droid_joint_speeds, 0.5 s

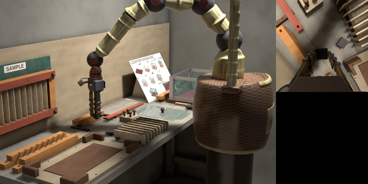R joints -23 37 38 63 0 40 148, 650 270 947, 1 0 -100, -82 57 -1, 43. Torso joints 391. Base. Camera -380 1958 1556, 41 -88 -25, -91 -42 -1

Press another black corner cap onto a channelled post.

[0.25, -0.43, 0.10, 0.37, 0.01, -0.04, -0.37, 0.75, 0.000, 0.000, 0.000, 0.000]
